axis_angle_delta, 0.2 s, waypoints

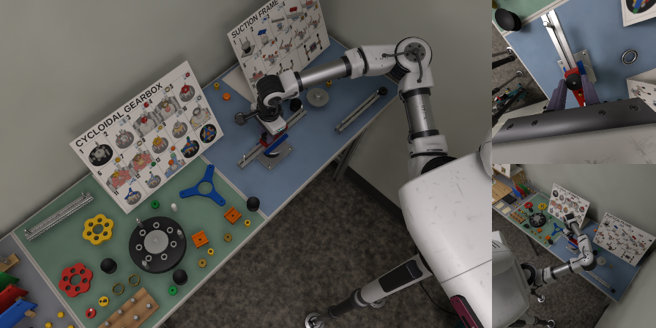R 646 249 149, 0 0 -100, 98 22 0, 29. Base. Camera 80 569 1227, 41 -19 -89, -39 -92 1

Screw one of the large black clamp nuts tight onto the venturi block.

position: 0.2 -0.1 0.0; rotation: -0.48 -0.88 -0.02 0.5; gripper: 3.9
base: 0.0 0.0 0.0
